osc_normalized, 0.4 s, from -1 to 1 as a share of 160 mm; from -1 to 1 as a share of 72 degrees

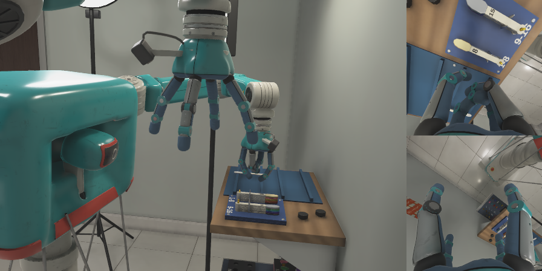R 405 -141 257, 0 0 -100, 0 100 0, 126, tips 0 -73 123, 72 0 123, 0 72 123, -72 0 123. L 430 279 61, -1 0 -100, -22 -98 0, 0, tips 0 -12 106, 15 0 123, 0 16 78, -15 0 123. Base. Camera 546 -604 355, -28 94 -21, 96 29 3

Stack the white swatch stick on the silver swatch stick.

[0.000, 0.000, 0.000, 0.000, 0.000, 0.000, -1.00, 0.000, 0.000, 0.000, 0.000, 0.000, 0.000, 0.000, 0.000, 0.000, 0.000, 0.000, 0.000, -0.100, 0.413, 0.001, 0.005, -0.011, 0.594, 1.00, 0.000, 0.000, -0.001, 0.000, 0.000, 0.000, 0.000, 0.000, 0.000, 0.000, 0.000, 0.000, 0.000, 0.000, 0.000]
